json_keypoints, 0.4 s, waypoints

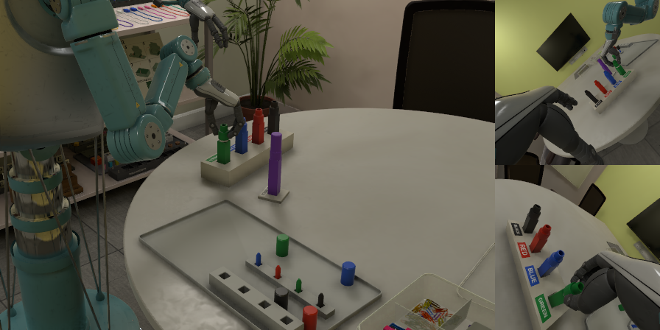R 398 -238 128, 0 -1 -100, 69 -72 0, 22, tips 16 27 124, 22 64 125, 4 64 125. L 592 103 234, 4 -26 -97, -17 95 -26, 96, tips 15 12 123, 21 -106 124, 4 -106 125. Base. Camera -444 -1375 747, 56 69 -45, 78 -62 2
{"right": {"points": [397.9, -237.6, 248.3, 383.5, -223.1, 128.2, 412.4, -253.4, 128.4], "thumb": [16.2, 27.4, 124.4], "index": [22.0, 64.5, 125.0], "middle": [3.8, 64.1, 125.2]}, "left": {"points": [586.8, 133.8, 349.7, 582.2, 158.1, 218.7, 601.4, 47.7, 248.9], "thumb": [15.2, 12.0, 123.1], "index": [21.2, -105.7, 124.2], "middle": [4.1, -106.2, 125.3]}, "base": [0.0, 0.0, 0.000]}

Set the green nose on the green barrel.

{"right": {"points": [396.9, -236.9, 248.2, 371.6, -230.5, 128.1, 422.9, -245.1, 128.3], "thumb": [16.5, 20.4, 124.4], "index": [21.9, 70.6, 125.2], "middle": [3.8, 71.9, 125.3]}, "left": {"points": [586.7, 133.6, 349.7, 582.1, 158.0, 218.8, 601.3, 47.6, 248.9]}, "base": [0.2, 0.1, 0.000]}
